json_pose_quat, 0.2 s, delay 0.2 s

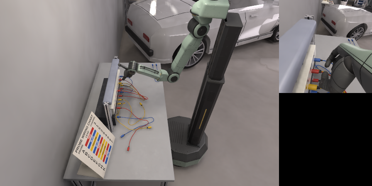R 607 97 1001, 45 8 -89, -2 -99 -10, 6, tips 22 38 128, 25 74 131, 8 51 84, -14 48 75. Base. Camera 145 1252 1977, 20 -70 -68, -97 -26 -1
{"arm": {"position": [0.607, 0.097, 1.001], "rotation": [0.048, -0.971, 0.022, -0.231], "gripper": 0.006, "thumb": [0.022, 0.038, 0.128], "index": [0.025, 0.074, 0.131], "middle": [0.008, 0.051, 0.084], "ring": [-0.014, 0.048, 0.075]}, "base": [0.000, 0.000, 0.000]}

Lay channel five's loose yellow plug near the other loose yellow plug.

{"arm": {"position": [0.603, 0.111, 1.012], "rotation": [0.017, -0.924, 0.182, -0.336], "gripper": 0.013, "thumb": [0.022, 0.034, 0.128], "index": [0.023, 0.078, 0.130], "middle": [0.008, 0.053, 0.089], "ring": [-0.014, 0.048, 0.079]}}
